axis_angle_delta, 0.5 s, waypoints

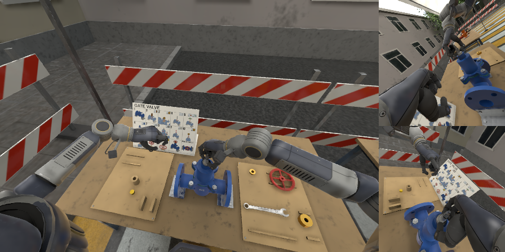R 428 1 1006, -17 20 -97, 73 68 1, 10, tips 18 28 107, 18 64 108, 6 44 65, -10 41 58, -21 40 53. L 478 201 998, 17 -42 -89, -33 83 -45, 13, tips 18 -27 107, 17 -67 107, 6 -43 74, -10 -40 66, -22 -39 59. Base. Camera 113 14 1515, 70 12 -70, 17 -99 0

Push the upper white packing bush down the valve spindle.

right position: -0.1 0.0 -0.9; rotation: -0.04 0.04 -1.00 9.8; gripper: 0.0; thumb: 0.3 2.3 -1.3; index: 0.5 -2.2 -1.3; middle: 0.0 0.1 -0.2; ring: 0.0 0.0 0.0; little: 0.0 0.2 -0.2
left position: 0.0 0.1 0.0; rotation: 0.81 0.55 0.21 0.2; gripper: 1.3; thumb: 0.0 0.0 0.0; index: -0.1 -0.1 0.1; middle: 0.0 0.0 -0.1; ring: 0.0 0.0 0.0; little: 0.0 0.0 0.0
base: 0.0 0.0 0.0
